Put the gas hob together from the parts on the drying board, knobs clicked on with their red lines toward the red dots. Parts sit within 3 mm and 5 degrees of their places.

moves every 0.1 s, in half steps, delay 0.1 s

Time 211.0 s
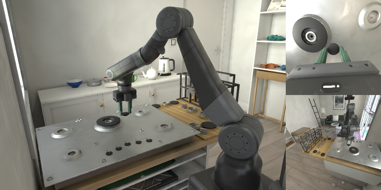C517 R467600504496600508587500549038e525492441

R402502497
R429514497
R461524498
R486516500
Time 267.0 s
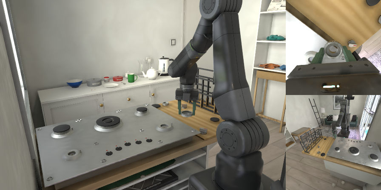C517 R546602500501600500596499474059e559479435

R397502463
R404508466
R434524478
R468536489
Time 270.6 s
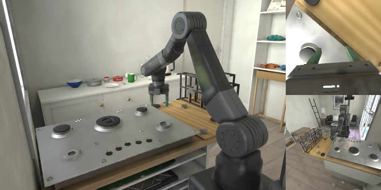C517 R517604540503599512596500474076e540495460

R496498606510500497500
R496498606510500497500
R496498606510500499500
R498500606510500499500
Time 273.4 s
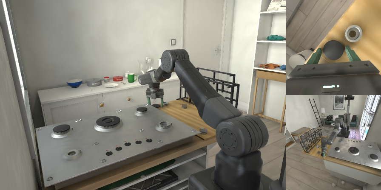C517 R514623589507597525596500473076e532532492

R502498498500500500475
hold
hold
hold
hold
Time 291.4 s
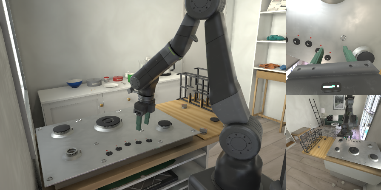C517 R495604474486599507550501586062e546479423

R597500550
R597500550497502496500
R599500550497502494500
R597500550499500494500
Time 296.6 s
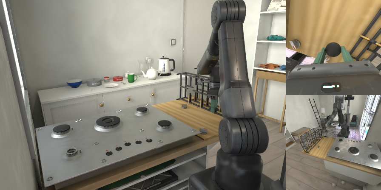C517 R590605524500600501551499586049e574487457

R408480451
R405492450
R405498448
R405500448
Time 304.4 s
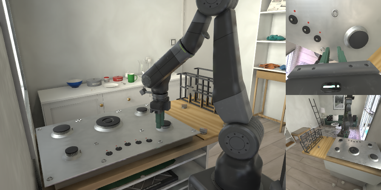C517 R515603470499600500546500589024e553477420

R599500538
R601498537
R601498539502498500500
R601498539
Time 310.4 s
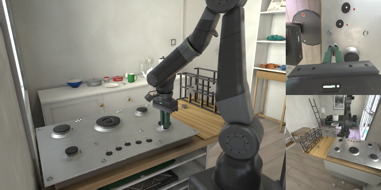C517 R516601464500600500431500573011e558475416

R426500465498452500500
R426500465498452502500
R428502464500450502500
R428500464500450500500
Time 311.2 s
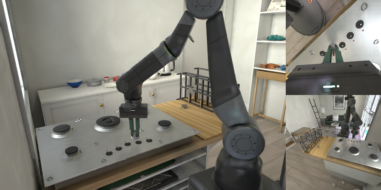C517 R483602448500600500400500506011e542479415

R428500464498450500500
R428500464498452502500
R432504466500452502500
R436510467500456500500
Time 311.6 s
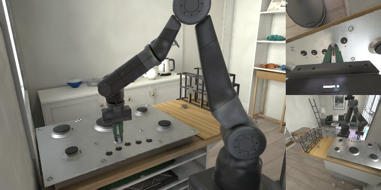C517 R466602440500600500405500468011e532482413

R458524478498470500500
R482536491498486502500
R496526499500496502500
hold
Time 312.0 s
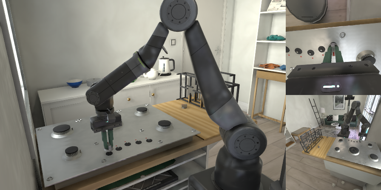C517 R458608436500600499413500450011e523487412

hold
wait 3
R504498501
hold
R504498501
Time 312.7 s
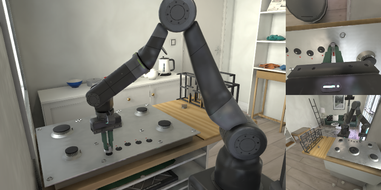C517 R458608436500600500413500450011e522487412

hold
hold
R504508497
R503516495
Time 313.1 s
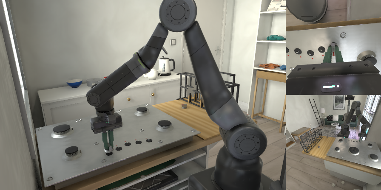C517 R459608436500600500413500450011e522487412

R501518496
R502514498
R504510499
hold
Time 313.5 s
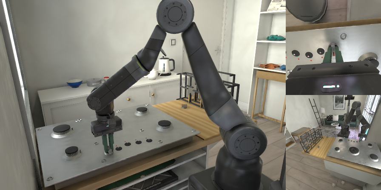C517 R458611436500600500413500450011e520488412

hold
R504510497
R504516497
R504520497
R504526499
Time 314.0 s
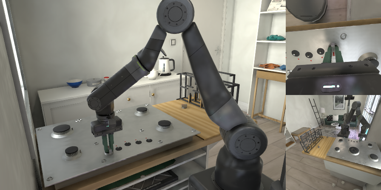C517 R458611436499600500413500450011e520488412

R506526497
R506528497
R506530497
hold
R506532497
hold
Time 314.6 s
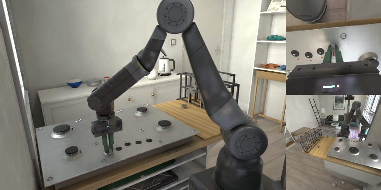C517 R458611436499600500413499450011e520488412

hold
R502508498
R506512497
R505508495
R507502495
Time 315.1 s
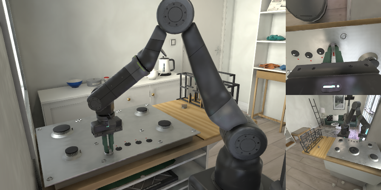C517 R458612436499600501413500450011e520488412

R507500495
hold
hold
R504498499500500500500
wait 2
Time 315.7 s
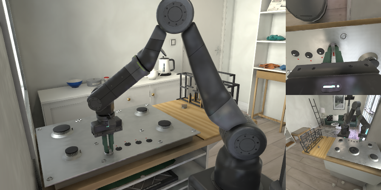C517 R458612436499600501413500450011e520488412

hold
R502498500
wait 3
R502498500500500500510
R502498500500500500509
hold
hold
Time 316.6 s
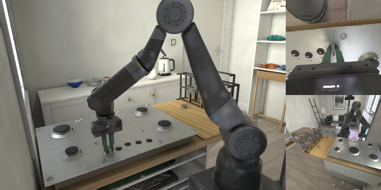C517 R458612436499600501413500450015e520488412

R504496499
R506484497500500498500
R505470495
R504466497
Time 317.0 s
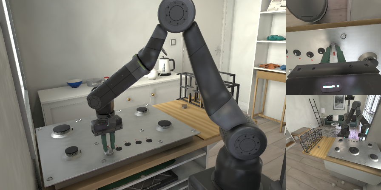C517 R459609436500600500413500450020e521487412

R504472499
R502486500
hold
hold
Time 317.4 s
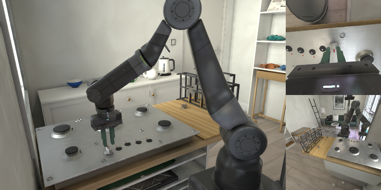C517 R459604436500600500413500450020e525485411

hold
B500499500
B501493500
B503482500
B506470500
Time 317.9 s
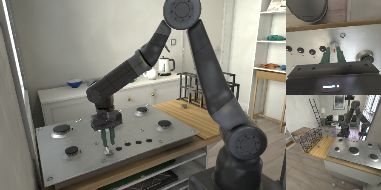C517 R459605436501600501413501450020e526486412

B508459500
B510450500
B511443499
B512439499
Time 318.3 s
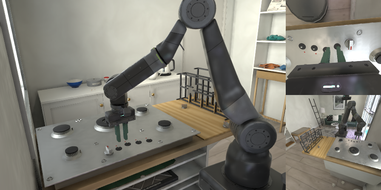C517 R474605446500600500413501450020e540485421

B512438499
B511439500
B511442500
B510448500
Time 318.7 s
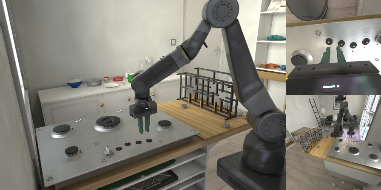C517 R497605462500600500413500451020e562486437

B509456499
B507465499
B504476500
B502488500
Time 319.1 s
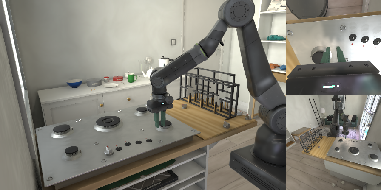C517 R513605473500600500413500451020e579486449

hold
hold
hold
hold
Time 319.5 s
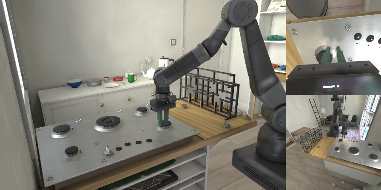C517 R516605476500600500413500451020e582486451

R507496503500500500504
R514480514498504500500
R527464528496508501500
R546456548494514501500
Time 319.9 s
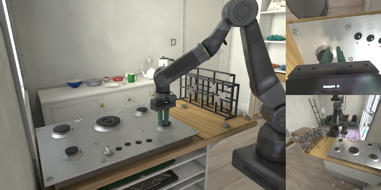C517 R517603477500600500412500452020e583485451

R560454562494518499500
R567452569492518499500
R567452569492518499500
R565454569493520497500
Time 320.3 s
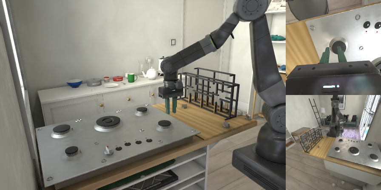C517 R529593490500600495407498463024e595480456

R565454569493520497500
R565454571491520497500
R565452569492520499500
R565452569494520499500
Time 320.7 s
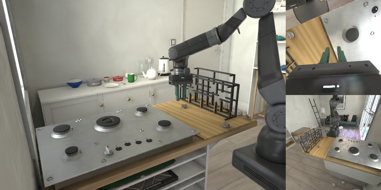C517 R543583505500599488403497478024e604478460

R565454569493520497500
R565456569493518497500
R565454569493518497500
R565452569491520497500
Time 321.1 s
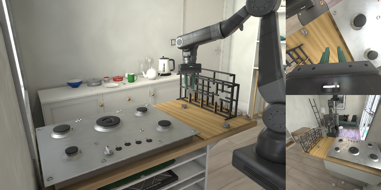C517 R557573521498599483400497492024e610477464

R565454569492520499500
R565458571494522499500
R565462571494524499500
R566466573494526499500
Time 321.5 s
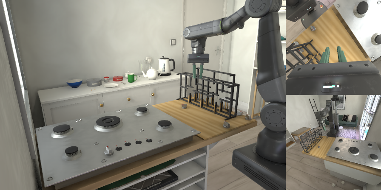C517 R571563536496597477400498509024e612478470

R568472575496530499500
R568478575498534498500
R568484575498536498500
R568488577498538500500
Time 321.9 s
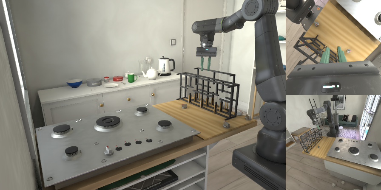C517 R586556553491596475405499531024e614481480

R569494579498540500500
R571498578498542500500
R569500579500542500500
R569500579500544500500
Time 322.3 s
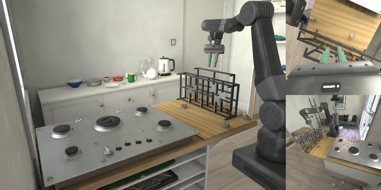C517 R601555571483596477419500559024e618486493

R566506577498544502500
R559526570493538509500
R549550557488532516500
R527574534485522524500
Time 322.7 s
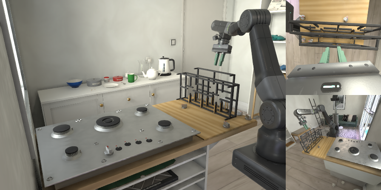C517 R615557589473594481442500581024e624493507

R508584511484510529500
R498572498486504526500
R495550497491502520500
R497524494495500509500
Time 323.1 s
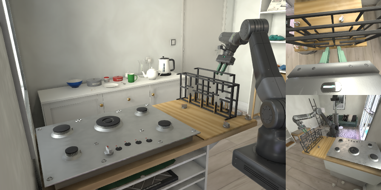C517 R619574594454585474451500587024e631503519

R497506496
hold
hold
hold
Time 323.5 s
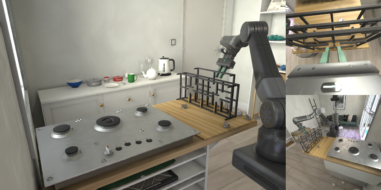C517 R618578593450582472451500587024e632505521

R499498496
R493506493
R480516489
R472526488
R474530486
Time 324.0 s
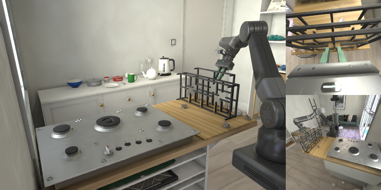C517 R616580592450582472451500587024e631504520

R478532485
R480528487
R486518490
R493506495
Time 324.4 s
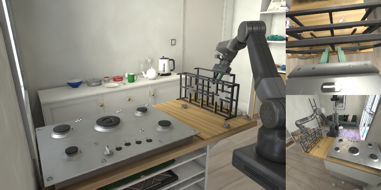C517 R611587590450582472451500587024e629504520

hold
R500498498502500500476
hold
R499498496500500500500
hold
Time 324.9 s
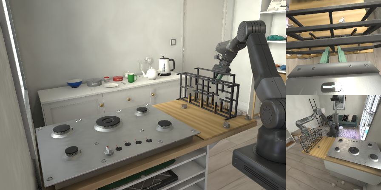C517 R611588590450582472451500587024e628504520

hold
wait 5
R497498494
hold
hold
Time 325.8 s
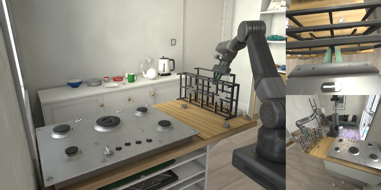C517 R611588590450582472451500587009e628504520

R497470494
R497436494
R497400496
R500382498502500500500
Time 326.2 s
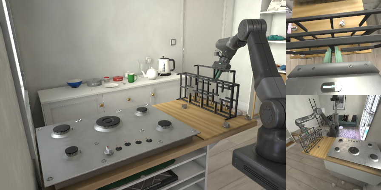C517 R610582589451583472451501587009e628502518

R495380497508500489500
R493386495515500478500
R489388492518500473500
R486390490518502471500
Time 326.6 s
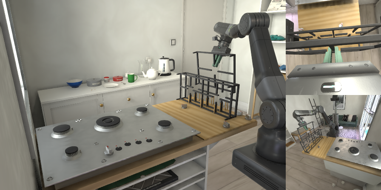C517 R609555589462590478451501587009e626495510

R471398484516512471500
R454412475513524476500
R438444465507536483500
R429474460504546489500
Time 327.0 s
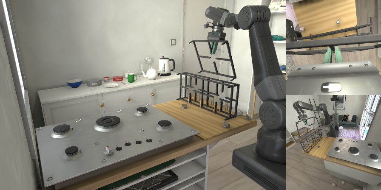C517 R602536585481598491464501593009e619489499

R425490459501548492500
R425492457501548494500
R425492457501548494500
R425492457501548494500
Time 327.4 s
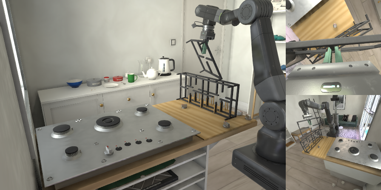C517 R585535576485599499502501600009e614484487

R425492459499548494500
R427492460499550494500
R427492460497550494500
R427492458497548494500
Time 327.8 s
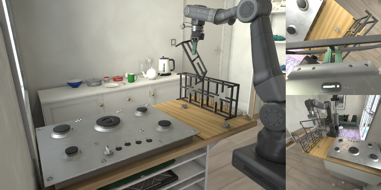C517 R568535567491600503540501591009e610482480

R427492460497548494500
R429494460497548492500
R427496460493548493500
R425498461493548495500
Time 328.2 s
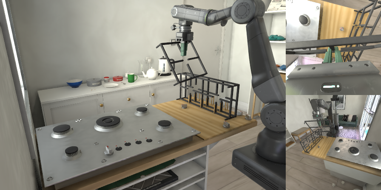C517 R552535559497600502572501569009e603483478

R425502461491548495500
R425508459487546496500
R423516459483546496500
R421522457481544495500
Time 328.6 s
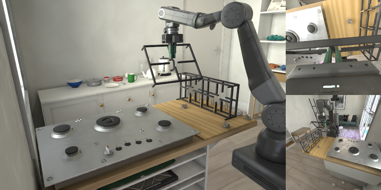C517 R534538550499600494593503537009e593487480

R421528457477544495500
R419532458473542498500
R421536459472540500500
R421540459472540502500
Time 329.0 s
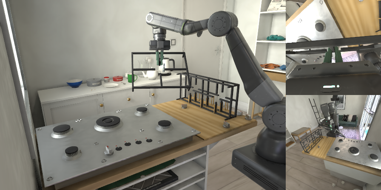C517 R518545542498598479600504506009e581494484

R419542458470540504500
R418542456471540506500
R418544454471540508500
R420544453471540510500
